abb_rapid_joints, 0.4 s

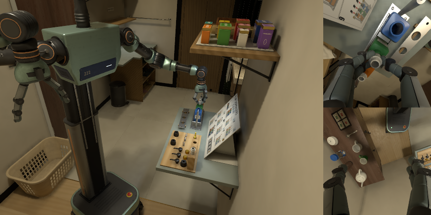R joints 27 100 126 -67 106 127, 331 -394 551, 0 0 -100, 0 100 0, 126, tips 0 -75 146, 12 74 147, -12 74 147. L joints 8 52 68 49 -81 33, 429 623 154, 4 7 -100, -65 -76 -7, 10, tips 0 14 145, 12 -12 147, -12 -14 147. Torso joints 897. Base. Camera 940 -649 882, -48 72 -51, 82 57 3
T_ROB_R: MoveAbsJ [26.6,99.5,126.0,-66.5,106.0,127.1], vmax, fine, tool0;
T_ROB_R: g_MoveTo 126.1;
T_ROB_R: Set_thumb [0.0,-74.9,145.6];
T_ROB_R: Set_index [11.5,73.6,146.7];
T_ROB_R: Set_middle [-11.5,73.6,146.7];
T_ROB_L: MoveAbsJ [8.2,52.3,68.0,48.8,-81.4,32.6], vmax, fine, tool0;
T_ROB_L: g_MoveTo 9.6;
T_ROB_L: Set_thumb [0.0,13.8,145.3];
T_ROB_L: Set_index [11.5,-11.9,146.7];
T_ROB_L: Set_middle [-11.5,-13.9,146.5];
Set_torso [897.2];
Set_base [0.0,0.0,0.0];

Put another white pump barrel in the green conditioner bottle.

T_ROB_R: MoveAbsJ [25.0,102.2,125.8,-65.5,103.4,126.0], vmax, fine, tool0;
T_ROB_L: MoveAbsJ [9.0,51.3,66.6,47.7,-80.9,31.8], vmax, fine, tool0;
T_ROB_L: g_MoveTo 0.0;
T_ROB_L: Set_thumb [0.0,5.8,142.3];
T_ROB_L: Set_index [11.5,-5.4,144.5];
T_ROB_L: Set_middle [-11.5,-7.3,144.4];
Set_base [0.1,0.0,0.0];
